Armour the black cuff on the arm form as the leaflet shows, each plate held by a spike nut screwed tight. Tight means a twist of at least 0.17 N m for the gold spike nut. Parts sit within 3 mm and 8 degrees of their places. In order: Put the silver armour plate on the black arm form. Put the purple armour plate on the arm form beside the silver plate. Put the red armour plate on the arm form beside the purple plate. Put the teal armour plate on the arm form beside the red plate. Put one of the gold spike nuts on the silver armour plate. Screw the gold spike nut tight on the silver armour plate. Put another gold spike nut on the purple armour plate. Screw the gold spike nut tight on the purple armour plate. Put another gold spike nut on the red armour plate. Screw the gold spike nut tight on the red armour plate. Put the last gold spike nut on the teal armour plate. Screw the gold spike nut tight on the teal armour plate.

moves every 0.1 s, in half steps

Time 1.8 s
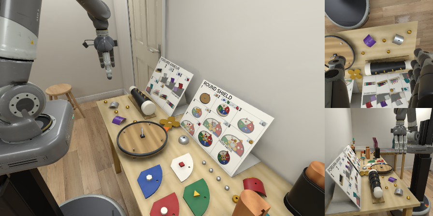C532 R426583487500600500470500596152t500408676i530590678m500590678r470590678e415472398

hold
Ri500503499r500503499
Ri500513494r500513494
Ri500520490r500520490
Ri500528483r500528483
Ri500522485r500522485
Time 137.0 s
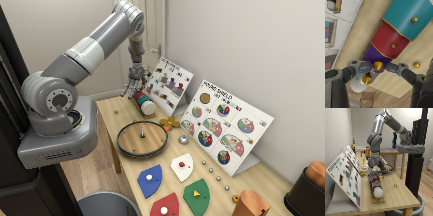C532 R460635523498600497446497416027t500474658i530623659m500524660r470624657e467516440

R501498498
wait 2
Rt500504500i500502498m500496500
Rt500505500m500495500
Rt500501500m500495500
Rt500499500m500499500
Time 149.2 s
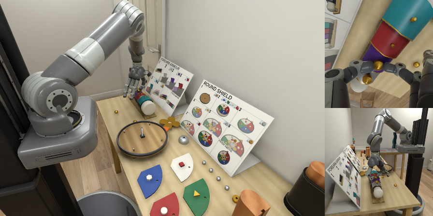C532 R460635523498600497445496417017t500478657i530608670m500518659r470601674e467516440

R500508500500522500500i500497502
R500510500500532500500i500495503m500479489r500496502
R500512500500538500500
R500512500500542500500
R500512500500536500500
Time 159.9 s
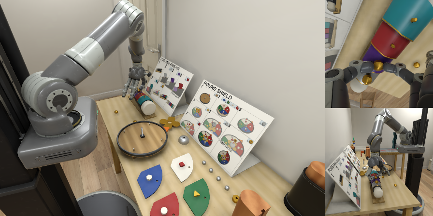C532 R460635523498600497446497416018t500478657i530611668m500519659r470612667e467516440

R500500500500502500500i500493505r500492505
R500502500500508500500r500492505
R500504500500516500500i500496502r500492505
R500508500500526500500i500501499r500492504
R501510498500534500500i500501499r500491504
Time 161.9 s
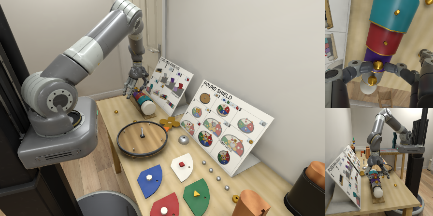C532 R460634523498600497425496434022t500476657i530601674m500521659r470594676e466514440

hold
Ri500506496m500502500r500509496
Ri500510494r500519490
R500500500500496500500i500518488r500523486
R500500500500478500500t500499501i500515489m500501500r500519487
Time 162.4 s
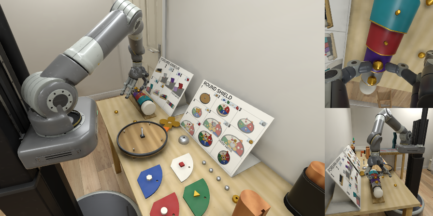C532 R460634523498600497427496431027t500474657i530614666m500524660r470614666e466514440

R500500500500462500500i500510492
R501498498500464500500i500509492r500507494
R501498498500476500500
R500500500500488500500i500505496
Ri500505496r500503497
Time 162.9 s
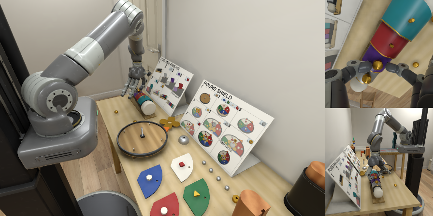C532 R460634522498600497446496416028t500473658i530621660m500524660r470622660e467515440

Ri500504496
Ri500502498r500504496
Ri500502498
R502502501i500504497
R502504501
Ri500502498
hold
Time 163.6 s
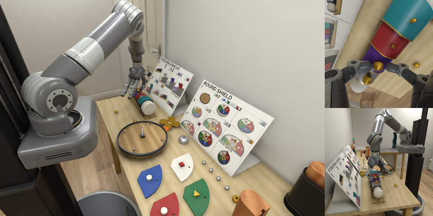C532 R460635523498600497446496416028t500473658i530625657m500524660r470622660e467516440

hold
Rt500505500m500495500r500503497
hold
Rt500505500
Rt500499500m500495500
Rt500502498i500498502m500495497r500503497
Rt500507496i500493506m500487493r500499500
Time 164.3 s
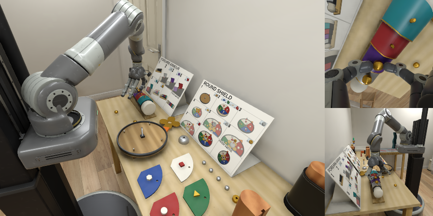C532 R460635523498600497446496416020t500476658i530624657m500519660r470620661e467516440

Rt500513493m500481488r500496503
Rt500513493i500493506m500481489r500494505
Rt500514493i500492506m500480489r500495504
Ri500492506r500496503
Ri500492506m500479489
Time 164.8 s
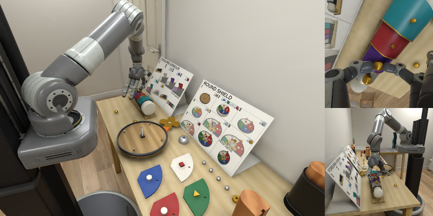C532 R460635523498600497446496416017t500478657i530612667m500518659r470611668e467516440

Ri500492505r500497502
hold
R500502500500502500500
R500504500500508500500i500495502r500499500
R498506499500518500500i500494503r500499501
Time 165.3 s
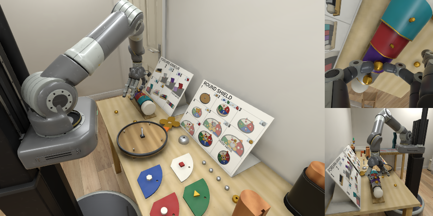C532 R460635523498600497442496418017t500478657i530603673m500518659r470607670e467516440

R498510499500530500500i500494503r500497502
R500512500500538500500i500494503r500496502
R500512500500542500500i500495502r500499501
R497512501500542500500r500499500
R497512501500542500500t500513494i500498501r500499501
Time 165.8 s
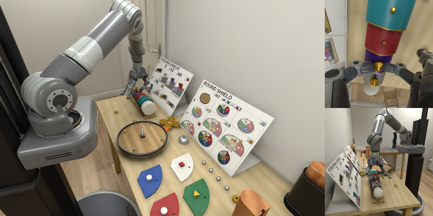C532 R460635523498600498417497444017t500478657i530595676m500519659r470604673e466514440

R499512502498542499500r500501499
R500512500497542501500
R501512498499542502500
R501512498500544500500
R501512498498544499500
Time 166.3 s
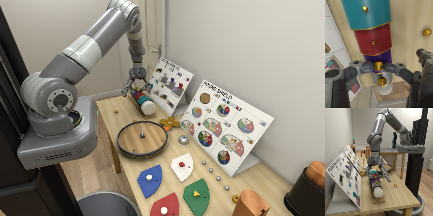C532 R460635523497600499403497476018t500478657i530595676m500519659r470603674e464513440

R500512500497542501500
R500512500499538502500
R501512498500524500500
hold
hold
R501506498t500509496m500484493r500504498
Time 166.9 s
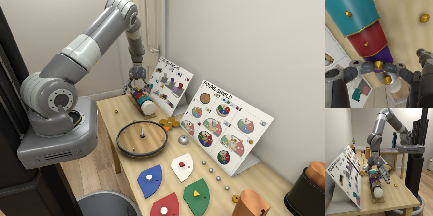C532 R460635523497600500400497501017t500478657i530595676m500519659r470603674e462512441

R501502498t500503499m500495498r500501499
R501500498t500499500m500501500r500499500
Rt500498500m500502500r500499501
R501502498t500496500m500503500r500496502
hold
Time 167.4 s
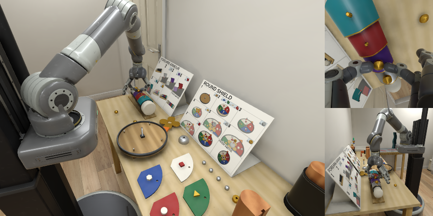C532 R460635523497600500400497501022t500476657i530595676m500521659r470603673e462511441

Rt500497500i500504498m500502500r500503498
Rt500499500
R500500500500496500500
R500500500500470500500i500512493m500501500r500509495
R501500498500440500500t500500501i500518489m500501501r500514490
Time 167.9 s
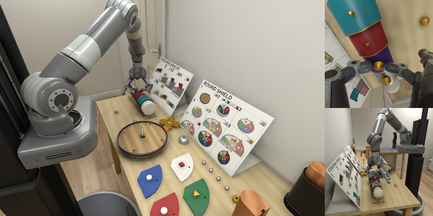C532 R460635523497600499400497492026t500474657i530600674m500523659r470606671e462512441

R501500498500422500500i500519488m500501501r500514490
R500498500500414500500i500515489m500501501r500512490
R500498500500418500500i500510492r500507494
R500500500500430500500r500504496
R500502500500450500500r500503497
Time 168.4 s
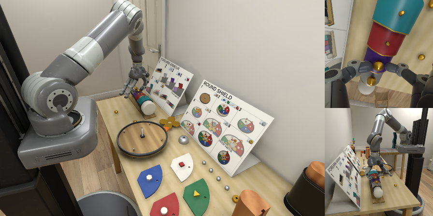C532 R460635523498600497433497426027t500474658i530623658m500524660r470620661e466515440

R500500500500466500500i500502499
R501500498500484500500
R500500500500496500500r500503497
Rr500507494
Rr500507494
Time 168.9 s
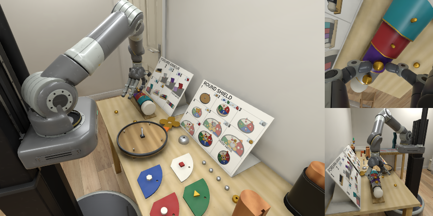C532 R460635523498600497446496416027t500474658i530625657m500524660r470618663e467516440

Rt500504500m500496500
Rt500505500m500495500
Rm500495500
Rt500499500m500499500
Rt500503498i500498502m500492496r500498501
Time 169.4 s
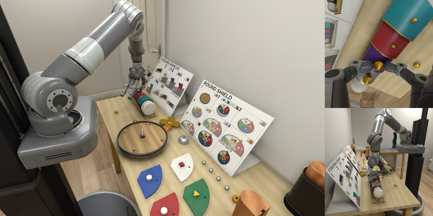C532 R460635523498600497446496416022t500476658i530625657m500521661r470624657e467516440

Rt500509495i500494505m500484491r500495504
Rt500513492i500493506m500478487r500493506
Rt500513494i500492506m500480489r500492506
R500498500t500514494i500492506m500479489r500492506
Ri500492506r500492506
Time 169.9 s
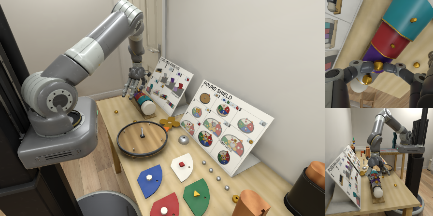C532 R460635523499600497446497416017t500478657i530614666m500519659r470614666e467516440

Ri500492505r500492505
R500500500500502500500i500492505r500492505
R499502497500508500500i500492505r500492505
R499506497500516500500t500513493i500492505r500492505
R499508497500528500500i500493504r500492504
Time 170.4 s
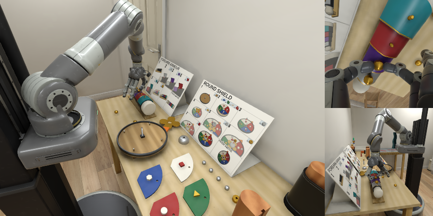C532 R460635523498600497438497421017t500478657i530602673m500519659r470602673e467515440

R499510497500538500500
R498512499500540500500
R498512499500540500500i500498500r500496501
R497512501500542500500
R497512503498542499500i500498501
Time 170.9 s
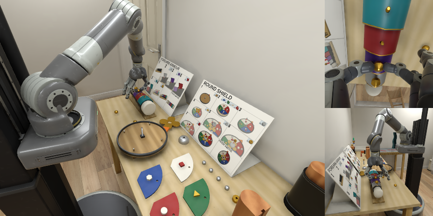C532 R460635523497600498413497450017t500479657i530597675m500519659r470594676e465514440

R497512501497542501500i500497501
R498510504500542500500
R498510505500542500500
R497510507500542500500
R498510510500542500500
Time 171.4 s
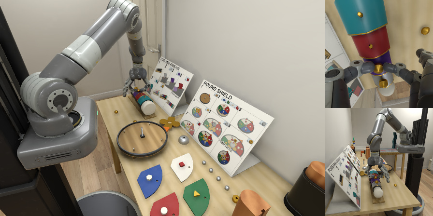C532 R460635521496600499401496487015t500479656i530594676m500518658r470594676e464512440

R499510513501540498500
R498508514501524498500
hold
hold
hold
R500502515t500506498m500490496
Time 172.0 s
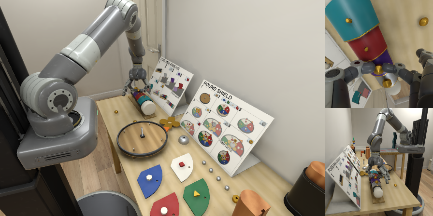C532 R460636521496600500400496501013t500480656i530594676m500517657r470594676e462511440

R500496515t500500499m500499500
R500496515t500498500m500501500
R500494515500502500500t500497500m500502500
Rt500496501m500504500
Ri500502499r500502499
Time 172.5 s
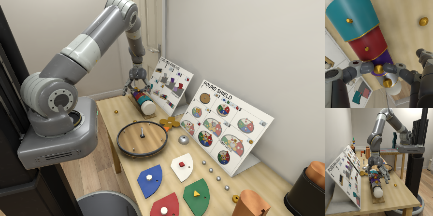C532 R460635521497600499400497502018t500477656i530594676m500518658r470594676e462511440

Ri500504498m500504500r500504498
Rt500498500m500504500
R498494514502494501500
R496494514500470500500m500504500
R499500502498442499500i500505498r500505498
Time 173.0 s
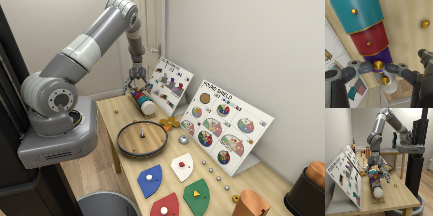C532 R460635523497600499400497491025t500475656i530598674m500523658r470597674e462512441

R501502498500422500500t500499501i500513493m500501501r500513493
R501500498500414500500i500515491m500500502r500514492
R500500500500420500500i500516490m500500502r500515491
R500500500500430500500t500499501i500513491m500500501r500512492
R501500498500448500500i500510492r500511492
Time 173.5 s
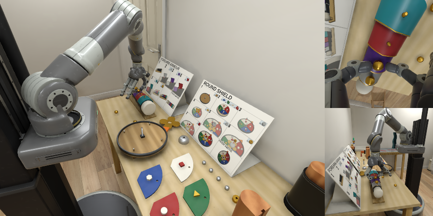C532 R460635523498600497437497423027t500473657i530619662m500524660r470618663e466515440

R500500500500466500500i500506495r500508494
R500500500500484500500i500504496
R500500500r500502498
Rm500501500
Ri500501499
Rr500503497
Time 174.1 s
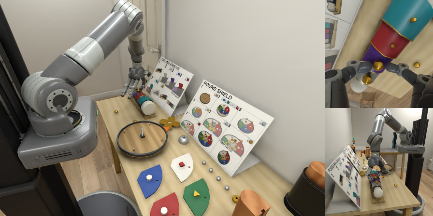C532 R460635523499600497445497416028t500473657i530624657m500525660r470622659e467515440

R500500500497500501500
R499498502497500503500
Rr500504496
hold
hold
Rt500504500m500496500r500503497
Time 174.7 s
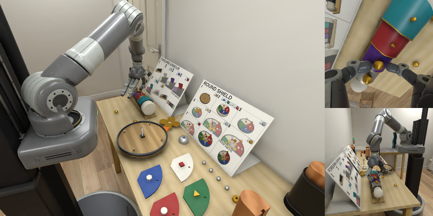C532 R460635523497600495445495416029t500473657i530624657m500525660r470622659e467516441

Rt500505500m500495500
hold
Rt500503500m500495500r500503497
Rt500500499i500500501m500497498
Rt500505497i500497503m500489494r500500499
Rt500511494i500493506m500481489r500497503
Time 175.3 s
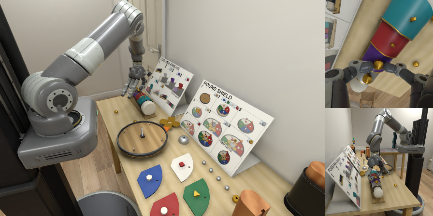C532 R460635523497600495445495416019t500477657i530623658m500519658r470619662e467516441

Rt500512493i500493506m500480489r500494505
Rt500512494i500492506m500483492r500494505
Ri500492506m500482492r500494505
Rt500513494i500492506m500481491r500495503
R500504500500502500500i500492505r500496502
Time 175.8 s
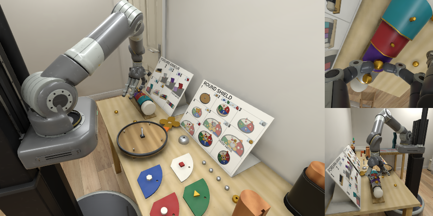C532 R460634523497600495445495416017t500478657i530611668m500518659r470608670e467516441

R500510500500508500500t500513493i500492505m500480490r500498501
R501514498500518500500i500492505
R501520498500528500500i500492505
R500524500498534499500i500493504r500504497
R500524500498536499500
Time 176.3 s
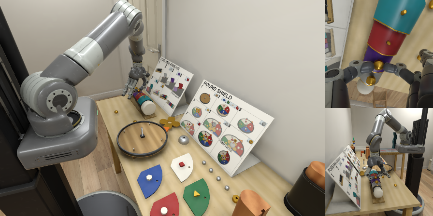C532 R460635523497600496428495430018t500478656i530600675m500519658r470603674e466516441

R501524498500538500500
R499522497499538502500
R500522496497538501500
R501520494497538501500i500498500m500478489
R501520494497532501500
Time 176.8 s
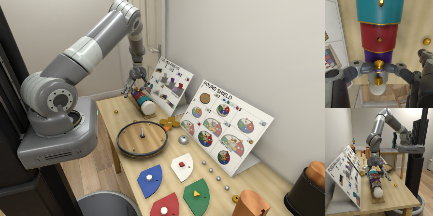C532 R460635524496600498409496459017t500479655i530597675m500519658r470602674e464515441

R501520492497522501500t500511496i500498501
R501518492499514502500
R500518489499514502500
R500518489497514501500
R500518489497514503500
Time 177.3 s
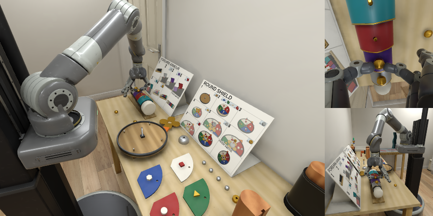C532 R460636525496600499404496471017t500479654i530596676m500519658r470602674e463514441

R500518489498520504500
R500518489499530502500
R501518487497536501500
R501516487498538504500
R500516485498530504500
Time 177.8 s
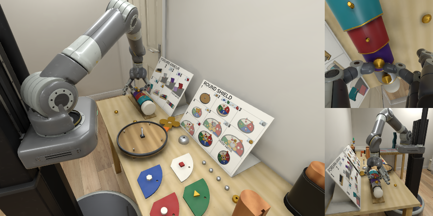C532 R460636525496600500400496498015t500480654i530596676m500518658r470602674e462513442

hold
hold
R499506482t500507498i500499500m500485493r500505497
R499496482t500502500m500494498r500502499
R499494482t500499500i500501500m500501500r500501500
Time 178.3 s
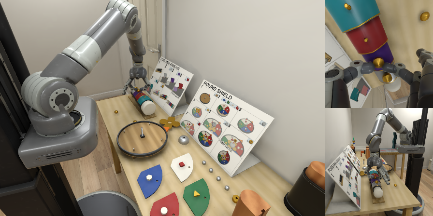C532 R460635525496600499400496500015t500479655i530595676m500517659r470603674e462513442

R501492483t500498499i500501500m500502499r500499500
Rt500497498m500503499
R503494484500504500500t500496499m500504500
Rt500494500i500514492m500506501r500512493
Rt500493502i500521487m500506502r500516489
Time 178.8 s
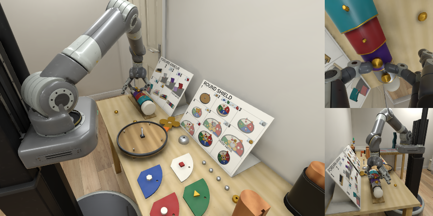C532 R459635525494600499400494500025t500474656i530603673m500523658r470608670e462513441

Rt500493502i500520487
R502490495503496499500t500496502i500514489r500506496
R500478500501476498500t500500501i500510492r500512490
R500462500499454497500
R498460499502436496500i500504497
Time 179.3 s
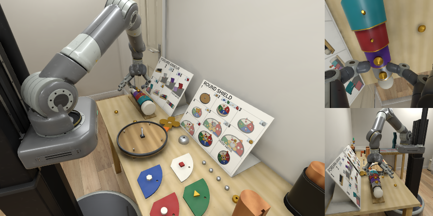C532 R460630523496600499402496483033t500470657i530623658m500526660r470621660e462510439

R498470499502426495500t500501500
R498480499502428496500
R500484500502438496500r500501499
R501488498501452498500
R500490500501466498500
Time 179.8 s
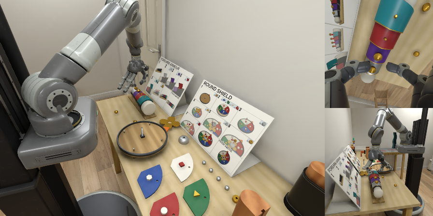C532 R460623523500600500433500426032t500471657i530624657m500526660r470625657e464508436

R502496501501484498500
R500498500
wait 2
Rt500500501m500501501
Rt500492509m500509508
Rt500475518m500530518
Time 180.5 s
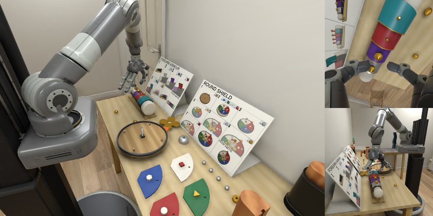C532 R460623523501600500436500423041t500467663i530624657m500531665r470625657e464507436

Rt500452519m500545518
Rt500450511m500549510
Rt500461502
Rm500520497
Rt500490497
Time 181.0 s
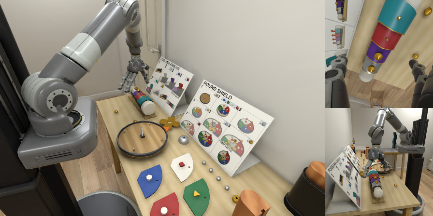C532 R460623523501600500436500424151t500411677i530624657m500586679r470625657e464507436

hold
R501500498t500503499m500495500
R501502498t500511499m500488500
R501504498t500511500m500488500
R500508500t500510500m500489500
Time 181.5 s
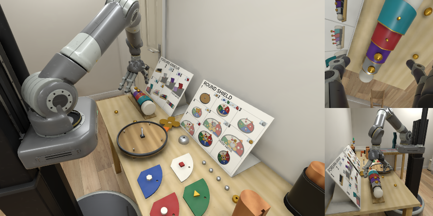C532 R460624523501600500436500424135t500419676i530624657m500577678r470625657e464507436

R500510500t500508500m500489500
R500510500t500507500m500489500
R501510498t500506500m500489500
R501512498t500507499m500489500
R500514500t500507499m500488500
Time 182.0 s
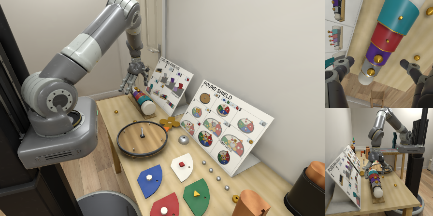C532 R460627523501600500436500424111t500428677i530624657m500563678r470625657e464509437

R500514500t500508499m500489500
R500512500t500508500m500488500
R500510500t500509500m500488500e508510501
R500510500t500509500m500488500
R501508498t500510500m500488500
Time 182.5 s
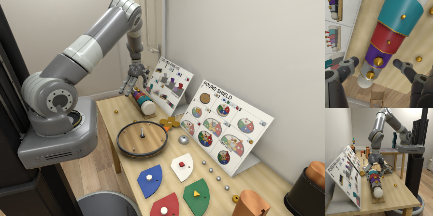C532 R460630523501600500436500424082t500439676i530624657m500545678r470625657e466511438

R498504499t500510500m500488500
R498502499t500510500m500488500
Rt500511500m500494500
Rt500512500m500495500
Rt500512500m500497500
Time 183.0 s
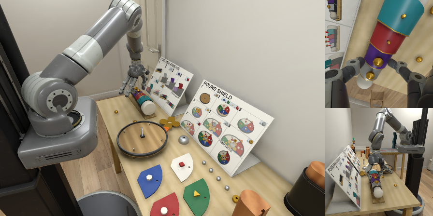C532 R460631523501600500436500424051t500456676i530624657m500530678r470625657e466511438

Rt500512500
Rt500512500
Rt500503499i500499501m500493498r500498502
Rt500502500i500500499m500499500r500500501
R502502501497500503500t500503499i500499500m500496499
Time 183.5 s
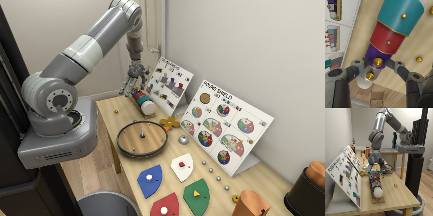C532 R460631523500600500436500423037t500466676i530623658m500526678r470625657e466511438

R502504501496500505500t500509498i500496503m500491497r500496503
R502502501496500505500t500501500i500502499m500502500r500500499
R500500500t500501500m500505501r500503497
Rt500499501m500508502r500505496
Rm500504501
